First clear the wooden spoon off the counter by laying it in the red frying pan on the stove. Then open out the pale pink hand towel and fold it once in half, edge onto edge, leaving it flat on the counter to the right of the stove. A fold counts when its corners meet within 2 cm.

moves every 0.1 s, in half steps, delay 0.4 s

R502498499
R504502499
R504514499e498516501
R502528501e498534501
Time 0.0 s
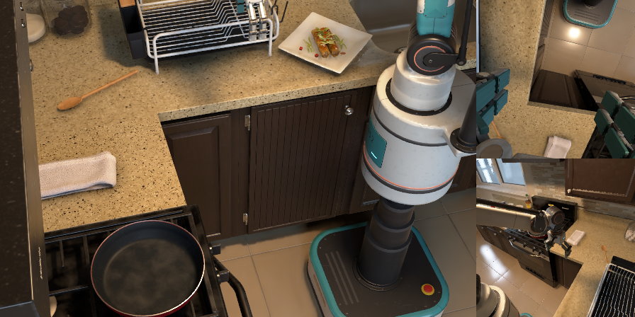C548 R512796640500600500525500403121e619686615

R502540501e496544501
R502550499e492544502
R502548499e492542502
R502538499e496540501
R502536499e498540501
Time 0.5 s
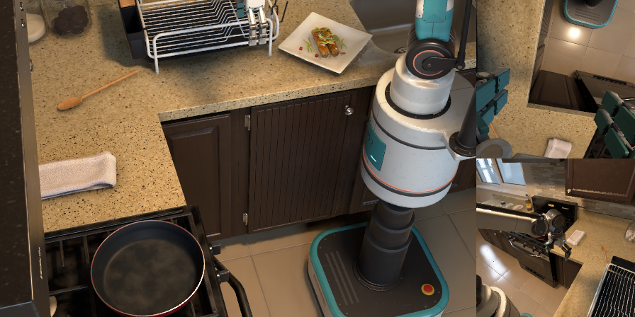C548 R512801640500600500525500403120e619690615

R504536499e498540501
R502536501e500540500
R502534501e498540501
R502532499e500540500
R502522499e504536499
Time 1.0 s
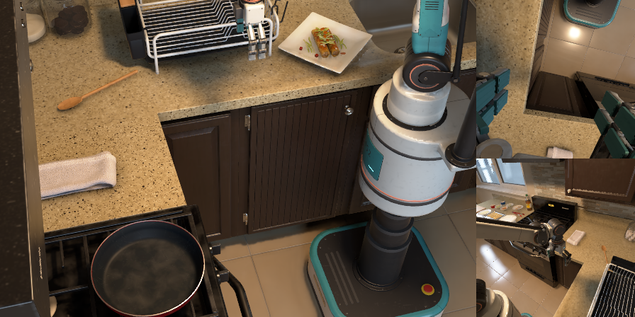C548 R512814639500600500525500403120e618701615

Re504520499
hold
hold
hold
hold
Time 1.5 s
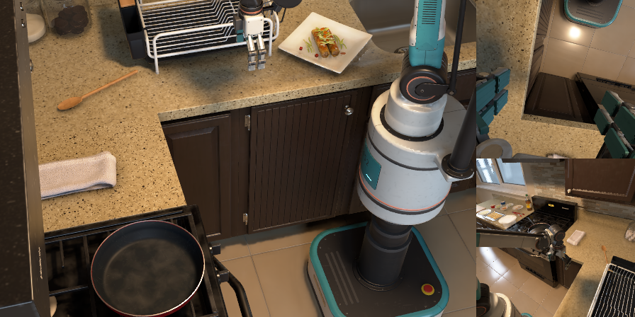C548 R512822640500600500525500403120e619712615

R481502505499502504497
R455506510498504509491
R425512515499504513500
R404516521498506517485
R393518524497508519500
R389518525497508519494
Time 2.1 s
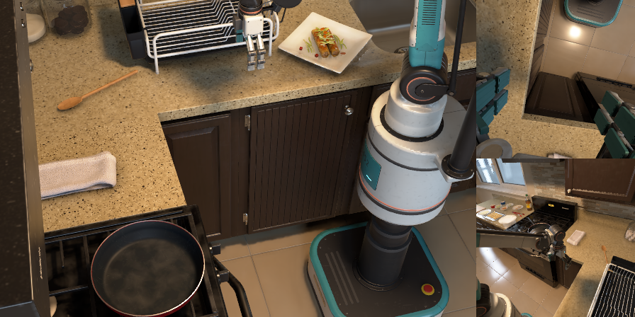C548 R511823640499600500524500403120e618713615

R386516524499508521500
R386516522499508521493
R386516522497508521500
R386516524498508523493
R386516524498508523500
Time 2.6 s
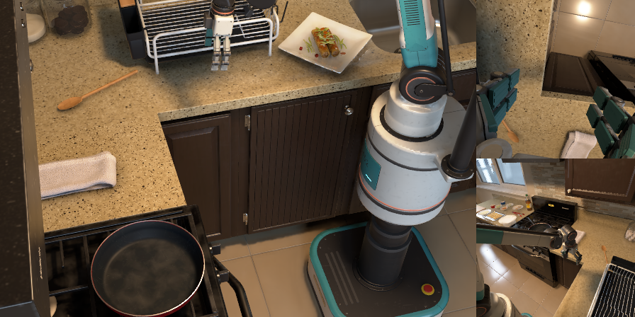C548 R484828646485599498518501402099e600717620

R386516524497508521494
R386516524497508521500
R386518524497508521493
R388524523500508523500
R391530525500510523495
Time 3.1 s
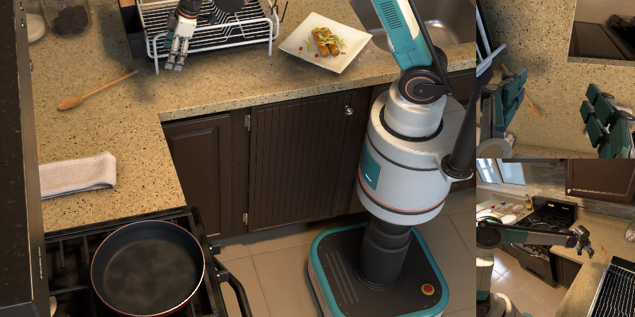C548 R452833652466594498510502401085e580727626

R397540525497508521500
R404554527498506517500
R413566529499504511500
R422576527
R435582527
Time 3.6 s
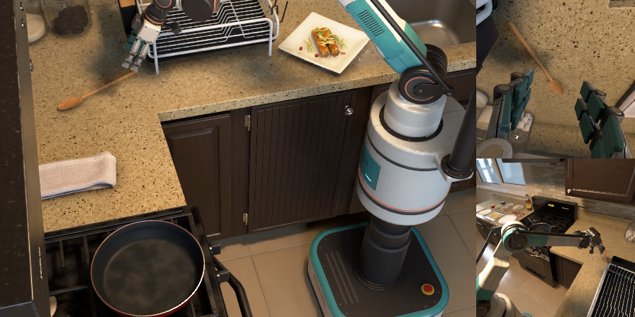C548 R420841660450586500502501400067e560743631

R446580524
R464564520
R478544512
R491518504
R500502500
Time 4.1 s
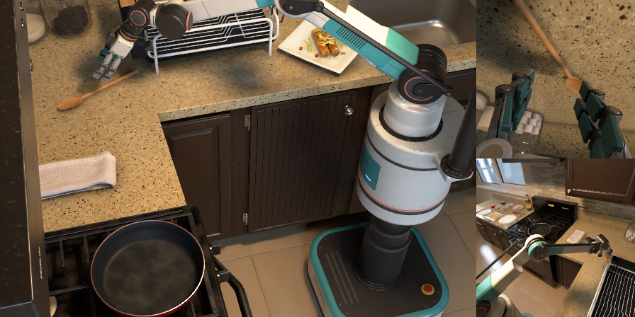C548 R396861668443582500499499400067e542769637

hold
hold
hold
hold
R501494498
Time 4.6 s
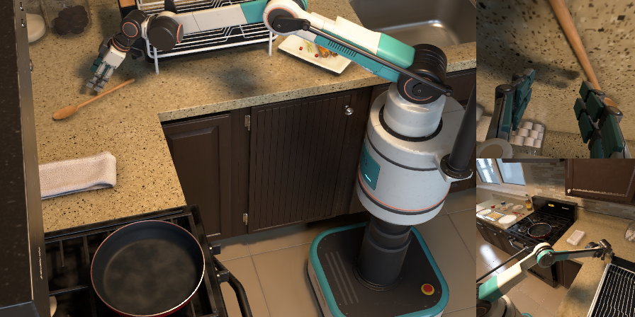C548 R390872671443582500499499400067e537783639

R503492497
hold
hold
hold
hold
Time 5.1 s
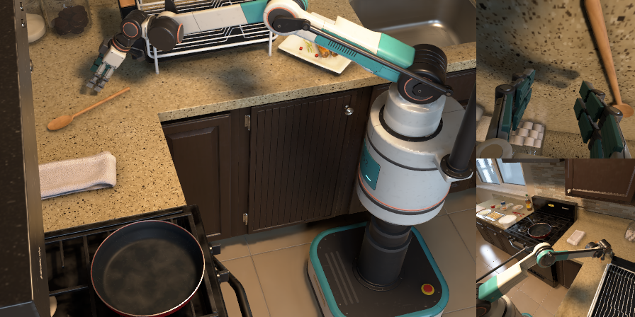C548 R390872671443582500499499400067e537783639

R500490477501500502497
R496486453501500502494
R493486434502496499500
R493490425502492499500
R492498423500480500500
R494508429500470500500
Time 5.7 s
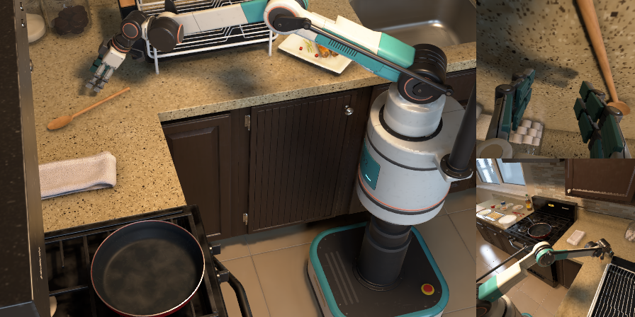C548 R390871668442582500499499400067e537781638

R495516448500472500500
R498520468500482500500
R502512485
hold
hold
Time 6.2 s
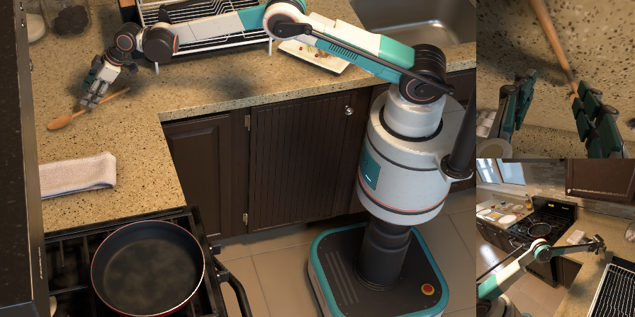C548 R387872648443582490518501402061e535782631

hold
hold
R502500499500498500500
R502504499
R501506502
R501506502498500501500
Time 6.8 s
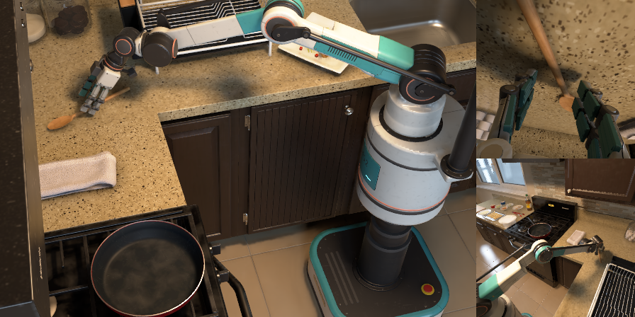C548 R387874646444582488521500402061e535784631

R502506501
R502506499
R502506499
R504506499
R504496499
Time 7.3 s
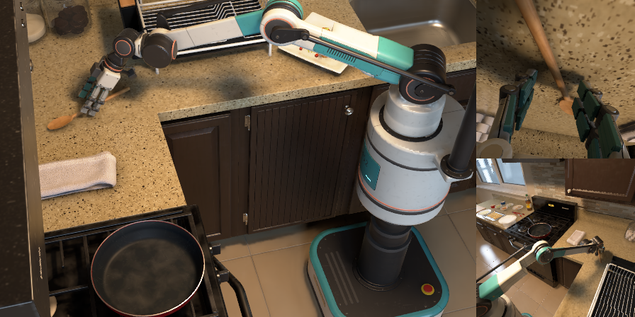C548 R387876646444582487522500402061e534786632

hold
hold
hold
hold
hold
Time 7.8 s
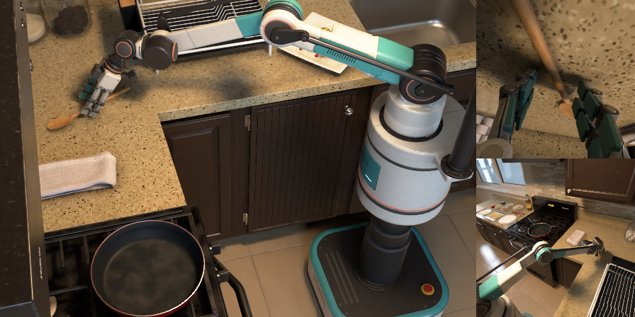C548 R387877646444582487522500402061e534787632

R504496482501500498488
R507496465503500495476
R507494457503500495500
R508494459500500494468
R506496461500500494500
R505496465501502496500
R505496478501500498500
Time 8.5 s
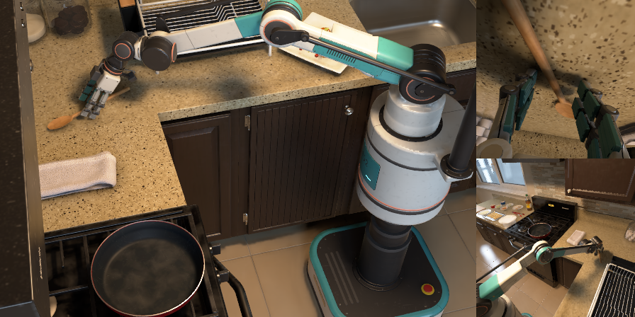C548 R387877643445583488522500402058e534786630

hold
hold
R504496501499502498488
R504496499499502498474
R504498499
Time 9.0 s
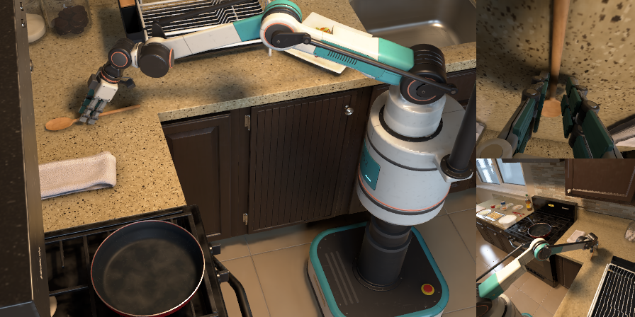C548 R388877634449585489522500402026e534785625

hold
hold
hold
hold
R501496498
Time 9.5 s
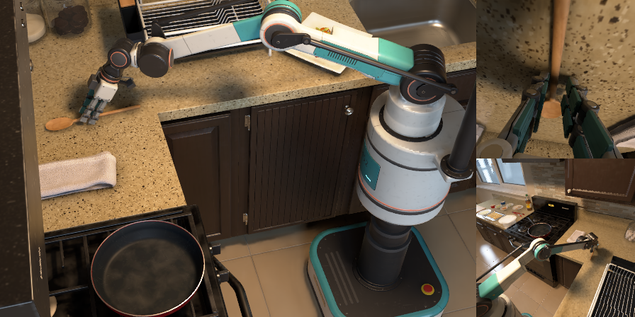C548 R388877634450586489521500402026e534785625

hold
hold
hold
R504492499
R508476498
R512454499
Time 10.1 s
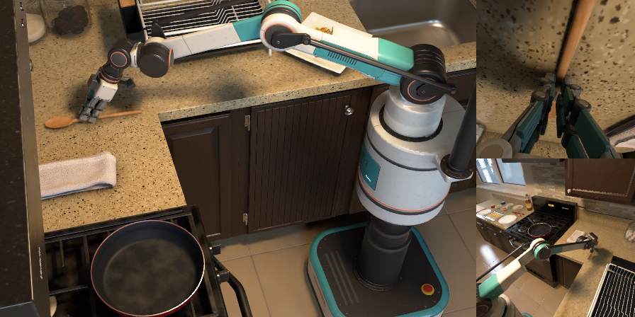C548 R388877634450586489521500402011e534785625

R518432497
R520420499
R520418499
R518422497
R516434498
R514452496
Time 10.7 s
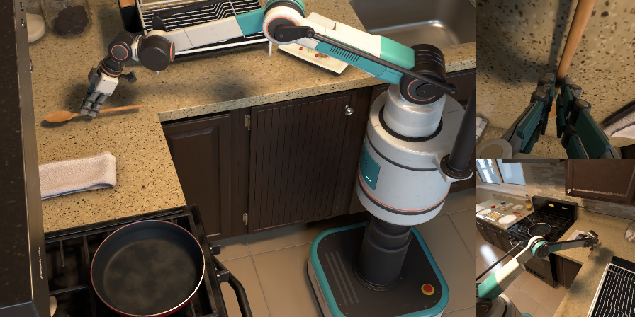C548 R390869634450586489521500402011e536778625

R508474498
R504490499
R502496499
hold
R505494495
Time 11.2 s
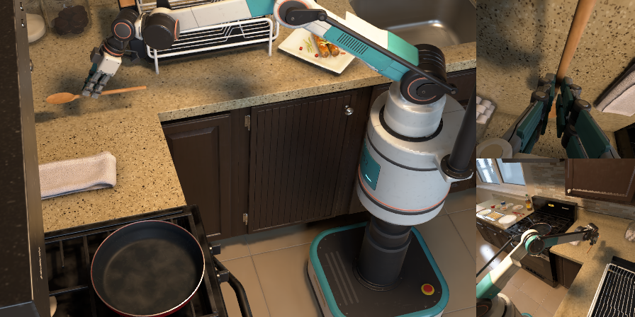C548 R394851634450586489521500402011e542765624

R514490476
R524482450
R535472422
R544466401
R550466392
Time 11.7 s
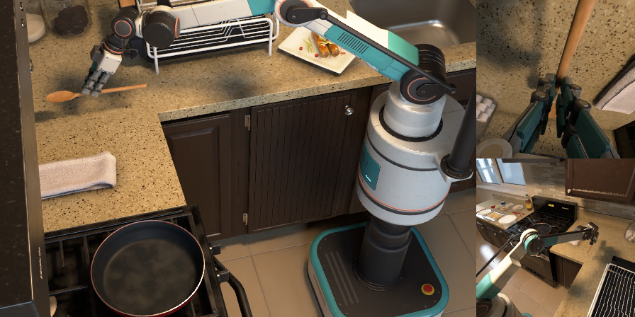C548 R395850633450586489521500402011e543764624

R552468389
R552472389
R552476389500498500500
R553480387501492496500
R553484387502486493500
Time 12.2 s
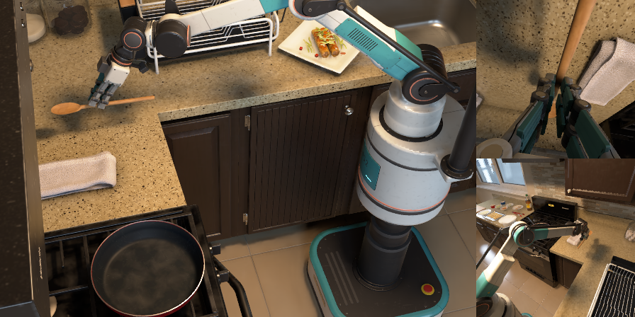C548 R404843612450586489521500402011e551751615

R552488389502484493500
R553490389504482493500
R553494387504482491500
R553496387504484491500
R552498389502484493500
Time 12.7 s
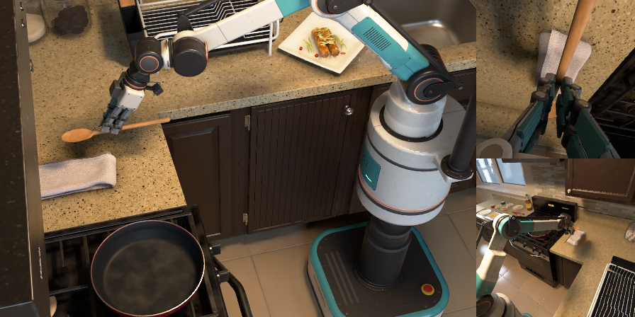C548 R418838581452587488526501403011e560741603

R553496389502482493500
R553496389502482491500
R552498389504484491500
R552498389504484493500
R552496389502484493500
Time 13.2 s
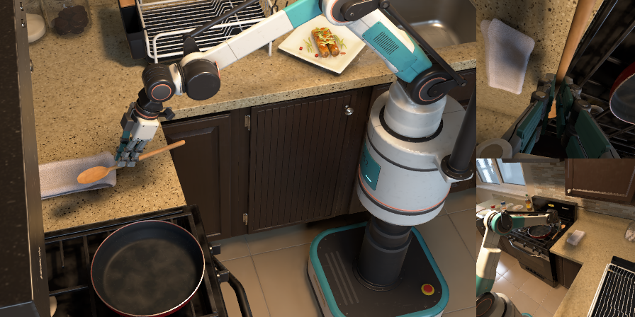C548 R432837549461591485541503409011e565739591

R552496391502484493500
R553500393502484493500
R548514400502484493500
R540530417502486493500
R523554453501492496500
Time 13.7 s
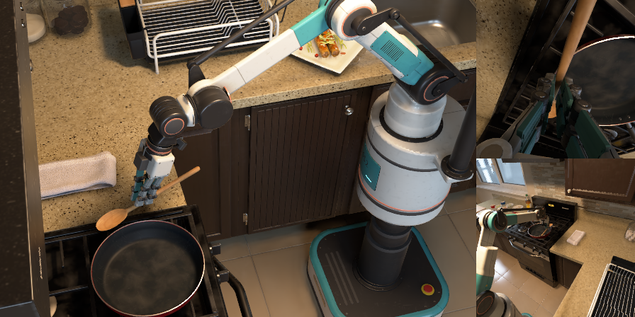C548 R446837517470594483555502416011e568740579

R509570485
R502560501
R501540504
R503530503
R502526501500500500516
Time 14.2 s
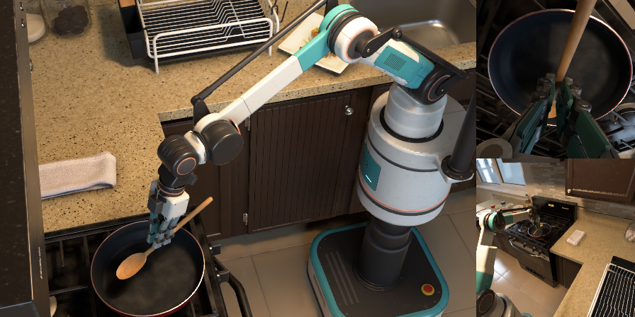C548 R457845493478596483565502424011e567747568

R501512502
hold
hold
hold
hold
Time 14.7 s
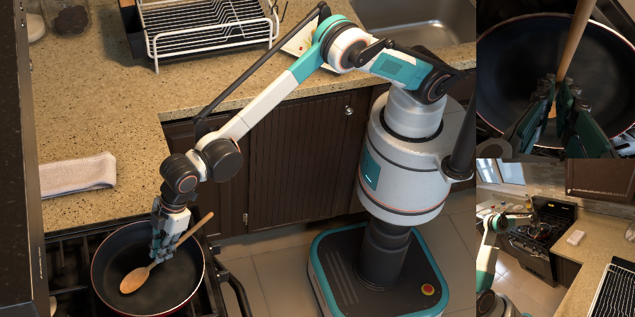C548 R457858492478596483565501424011e563752566

R502498501500500500514
R502496501
hold
R501494504
hold
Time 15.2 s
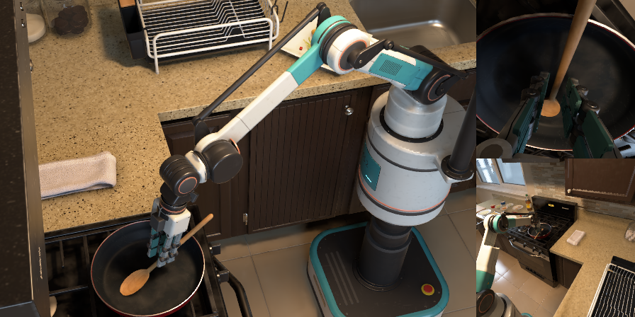C548 R457859492478596483565501424030e563753566

hold
hold
hold
hold
R502496506
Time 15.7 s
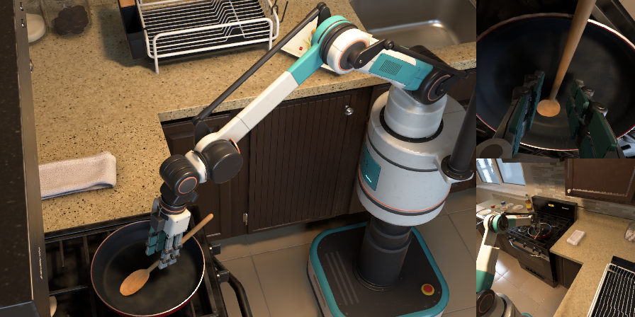C548 R457858492478596483565501424041e563752566

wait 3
R501470504
R500440506500500500505
R486416526499504502500
R470414549497508505507
R449440580495516505500
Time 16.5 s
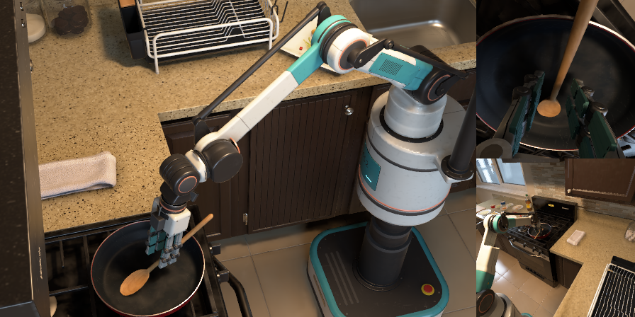C548 R457858493478596483565501424041e563752566

R435474598496520507500
R427494606496522509500
R429498606494522510506
R431498607494522510500
R431498607496522509500
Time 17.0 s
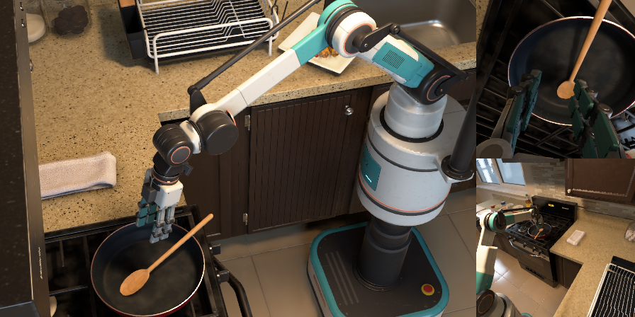C548 R451840503475595483560501420049e566745573

R431498607496522509503
R429498606496522509506
R430500605496522509500
R430502605496522509503
R430512603497522511500
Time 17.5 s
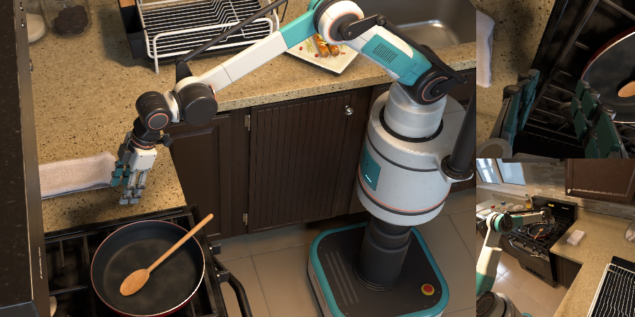C548 R431840532464592485542501409055e561745584

R430526597496522509500
R435548581498514507500
R443566565499506504500
R459562542
R475546523
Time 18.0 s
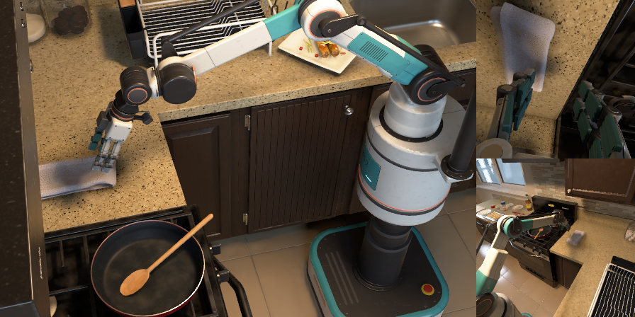C548 R411842560454588490522500402065e553751593

R492522508
R501504502
hold
hold
hold
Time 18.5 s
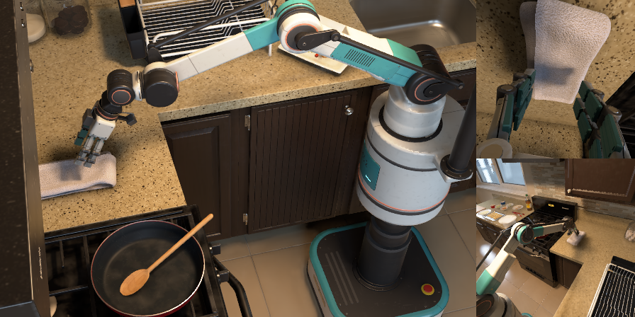C548 R397857576451587492516499401065e542765598

hold
hold
R501496498
hold
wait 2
R486518495
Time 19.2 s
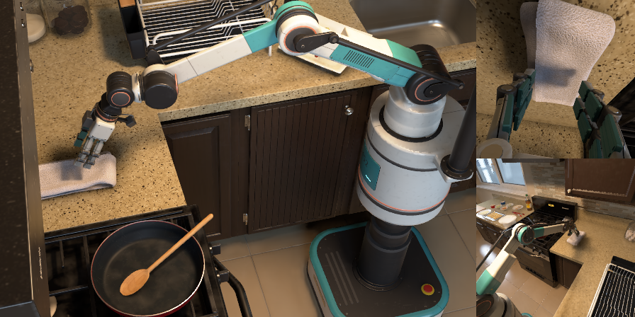C548 R396858576450586492516500401065e542766598

R470540489
R466548488
R475546492500500500500
R489538497
R500530500500502500500
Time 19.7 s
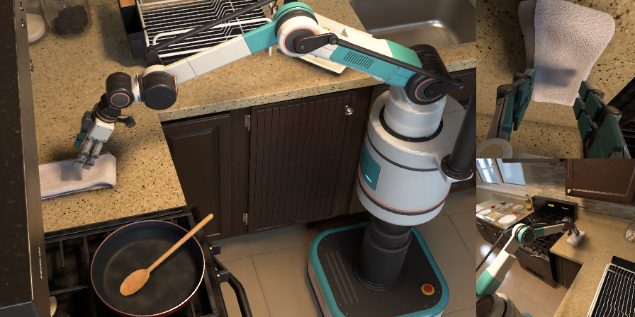C548 R395860575450586492516500401065e540769598

R518516504501516496500
R535506507500530492500
R548502510501540487500
R551500513500544485500
R551500513498546486500
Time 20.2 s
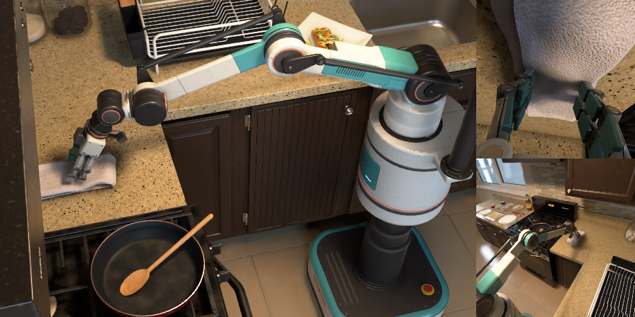C548 R389872573451587492515500401065e535782596

R553502513498546486500
R555502514496546486500
R556500516495546487500
R558500516495546487500
R558502516495546487500
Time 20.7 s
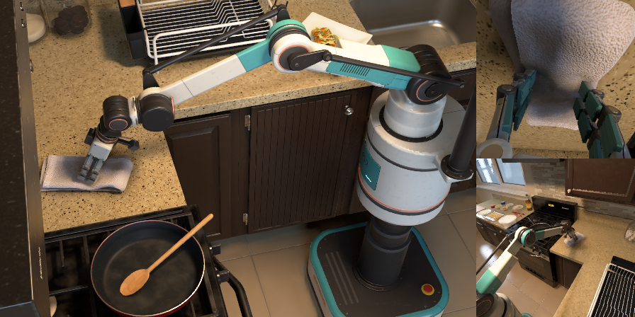C548 R401873576460591508479499402065e538776593

R558502516493546489500
R558500516491546490500
R560500515491546490500
R560502515491546490500
R562502515490546492500
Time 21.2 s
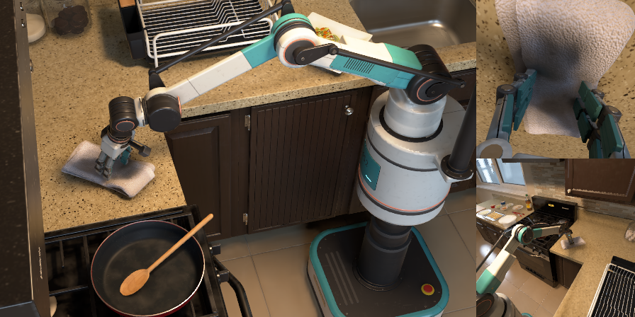C548 R415874579476596517440500420065e540770592

R562502515490546492500
R557500514492542494500
R546502511493534496500
R529502507495520497500
R511500503
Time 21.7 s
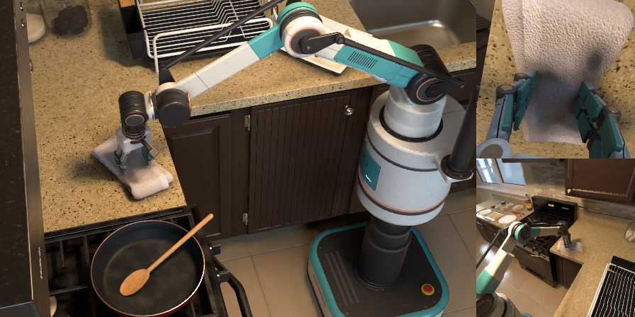C548 R431874582491598516412499453064e544763594

hold
hold
hold
R501476504
R500452506499498498500
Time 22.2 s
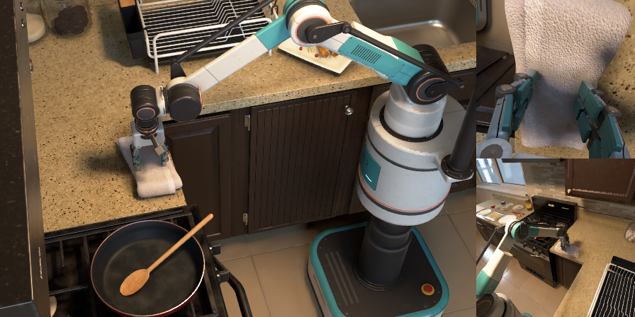C548 R441874584497599512403499476064e547758596

R496448516499484498500
R492456523499470498500
R492470525499456496500
R492482523499446496497
R492490523497442497500
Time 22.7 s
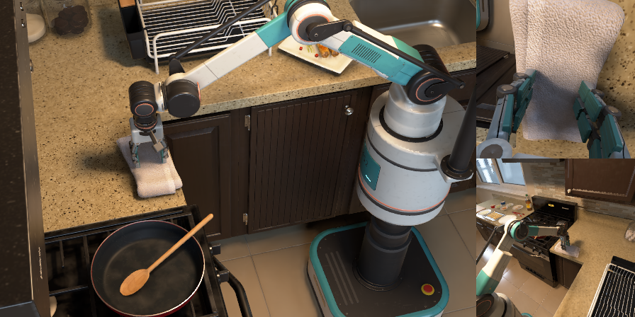C548 R440870585497599512403500475065e548756597

R490494525497442497497
R489496530497442497500
R489498530499442496500
R491498529499444496500
R491498527497444497500
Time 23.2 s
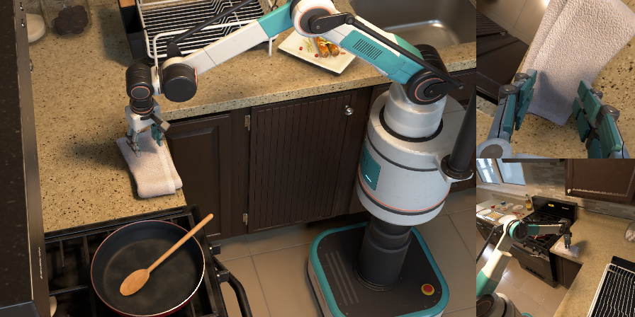C548 R438863591496600509422503437062e550753600

R489498528497442497500
R489498530499442496497
R489498530499442496500
R489498528499442496500
R489498528499442496500
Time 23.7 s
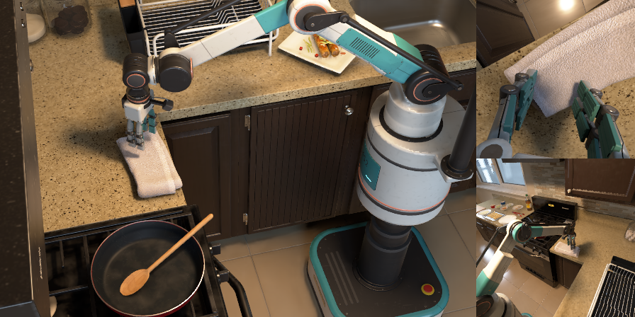C548 R434863599497600504467503406061e548755605

R491498527497446497500
R493498522497456497500
R496498516499468498500
R500498508500484500500
R502496501
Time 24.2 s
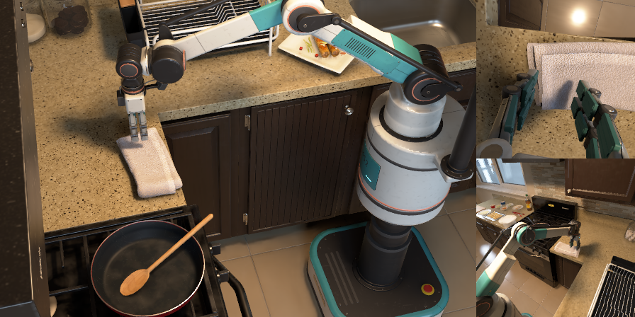C548 R431863607499600501523501403058e545759609

R502496499
hold
R502500499
R500514500501504502500
R498528499501508502500
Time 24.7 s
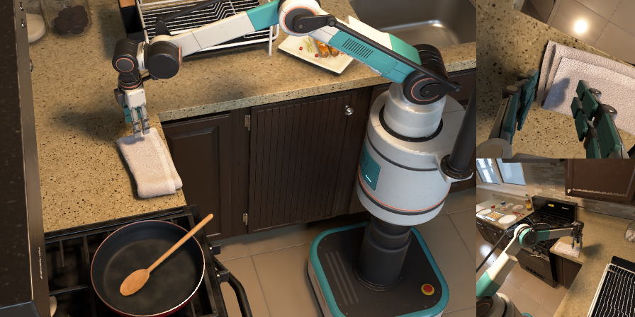C548 R429863610501600500546499411058e543761611

R498536499
R500534500500504500500
R502530499
R502526499500502500486
R503514497
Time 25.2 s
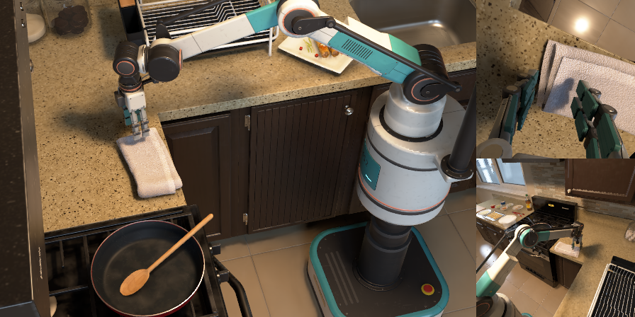C548 R429867610500600500543500410058e542763611

R505502495500500500475
R505498495
R503500495502500501490
R503502495502500501490
R505502495500500500494
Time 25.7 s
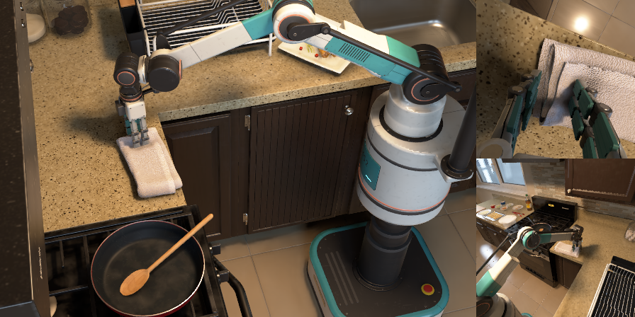C548 R429875610500600500541500409044e540767611

R503502497500500500500
hold
hold
R502500499501500502491
R502500499500500500491
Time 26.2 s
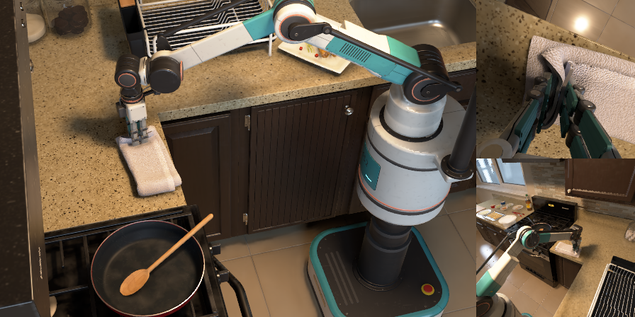C548 R429875608500600500541500409018e540767610

R502502499500500500494
R502502501500500500494
R502498499500500500495
R505482495500500500495
R509462487500500500495
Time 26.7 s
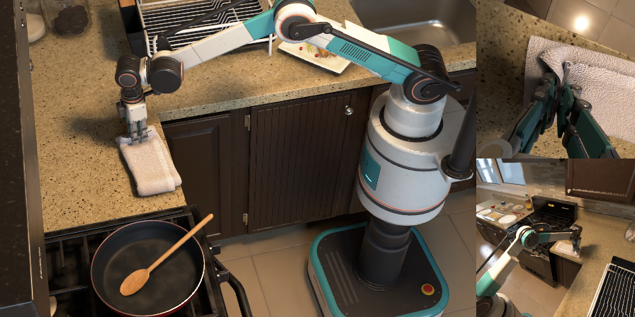C548 R429875608500600500541500409012e540766610

R511440480
R513428478
R511438480
R509456485
R504476493500500500500
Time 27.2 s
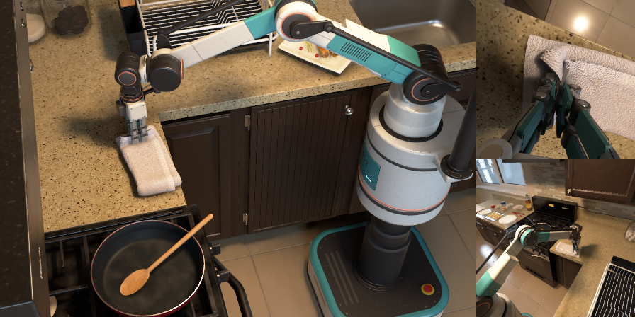C548 R430871607500600500541500409010e542764609

R504490499
hold
hold
hold
hold
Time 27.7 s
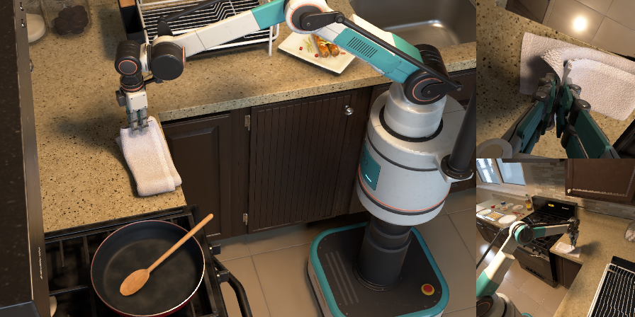C548 R432858602500600501541501409010e547756608

hold
R501474489498502501500
R502450477498506501500
R505424464501510502500
R504406453501514502500
R503396450499516502500
R503392448499516502500
